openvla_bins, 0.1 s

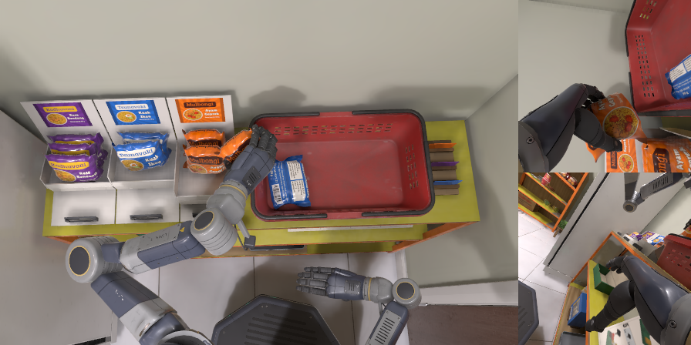R 163 318 1297, -49 15 86, -86 -25 -45, 96, tips 16 -18 120, 21 111 121, 4 112 123, -12 112 119, -28 110 98. L -23 -51 1039, -21 -54 81, -85 52 12, 82, tips 16 8 124, 22 -90 125, 4 -87 125, -13 -84 121, -28 -86 109. Base. Camera 2061, 0 -26 -96

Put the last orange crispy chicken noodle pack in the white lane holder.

128 128 128 128 128 128 255 128 128 128 128 128 128 128 128 128 128 128 128 128 128 128 118 130 129 134 123 140 177 128 128 128 128 128 128 128 128 128 128 128 128 128 128 128 128 128 128
